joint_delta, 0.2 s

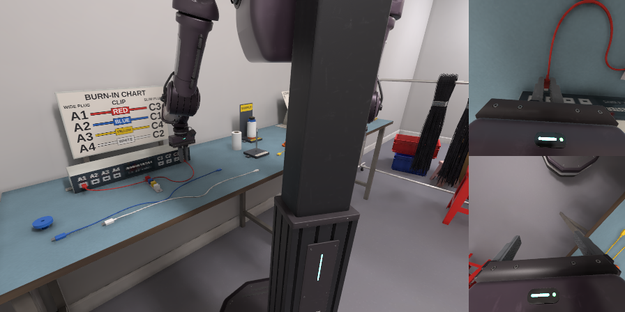R joints -6 -5 36 99 -3 -91 -9, 348 -423 895, 0 0 -100, 42 91 0, 110. L joints 15 12 5 59 -37 -72 56, 499 314 818, 0 0 -100, -48 88 0, 11. Torso joints 915. Base. Camera -533 278 1230, 91 -18 -37, -20 -98 -1

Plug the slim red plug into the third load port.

L506512506485501512490489 B500500500
